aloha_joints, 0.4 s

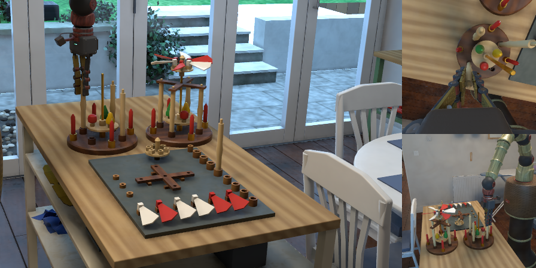R joints -29 35 31 76 0 38 24, 596 312 973, 0 0 -100, 8 -100 0, 14. Torso joints 381. Base. Camera -308 -1543 1561, 56 75 -33, 81 -58 5
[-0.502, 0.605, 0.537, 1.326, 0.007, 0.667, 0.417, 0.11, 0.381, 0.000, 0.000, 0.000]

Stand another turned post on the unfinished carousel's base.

[-0.502, 0.626, 0.544, 1.317, 0.007, 0.647, 0.417, 0.07, 0.381, 0.000, 0.000, 0.000]
